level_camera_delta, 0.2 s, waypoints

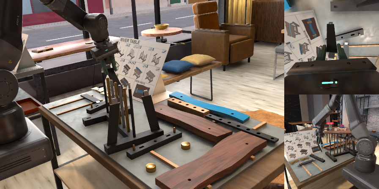R -170 340 1261, 13 97 21, -83 22 -51, 33. Base. Camera 532, -3 35 94, 100 8 0

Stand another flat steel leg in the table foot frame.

R529460423534498522467 B500501500
